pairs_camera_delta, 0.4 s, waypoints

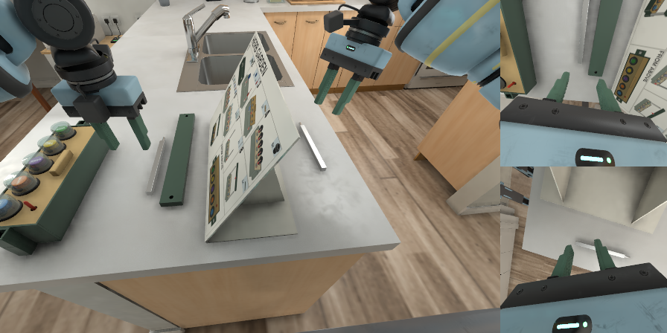R 171 -136 463, -29 78 56, -58 -60 55, 40. L -233 -46 412, 1 68 74, 100 -1 -1, 52. Base. Head -6 47. Camera 1340, 0 -68 -73

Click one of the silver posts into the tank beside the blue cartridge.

R: position x=+5 y=+19 z=+43 rotation rx=+2.6 ry=-16.4 rz=-20.0 | L: position x=+0 y=+0 z=+0 | base forward=+0 left=+0 turn_left=+0.0
